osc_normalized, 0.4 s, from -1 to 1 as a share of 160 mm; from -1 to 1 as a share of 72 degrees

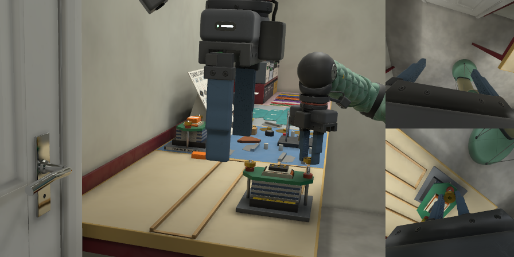R 549 -236 134, 0 -1 -100, -76 65 0, 27. L 605 470 320, 0 0 -100, 0 -100 0, 110. Base. Camera 512 951 422, 26 -95 -19, -96 -28 4

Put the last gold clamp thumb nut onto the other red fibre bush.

[0.004, 0.000, -0.056, 0.000, 0.000, 0.000, 0.99, 0.000, 0.000, 0.000, 0.000, 0.000, 0.000, -1.00, 0.000, 0.000, 0.000]
